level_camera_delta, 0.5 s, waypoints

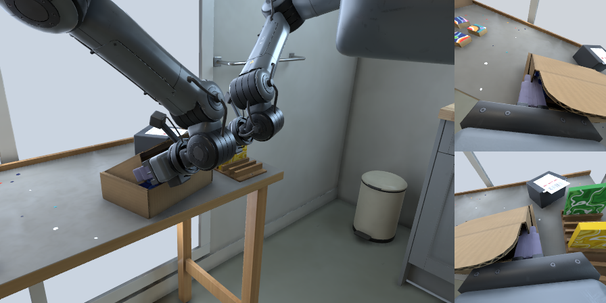R -59 310 840, -72 48 49, 58 5 81, 2. L -173 311 670, -73 48 48, 53 -5 85, 2. Base. Camera 410, 1 36 93, 100 -3 0

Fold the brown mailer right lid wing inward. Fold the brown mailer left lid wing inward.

R494480504490499484502 L494479504489501484502 B500500500
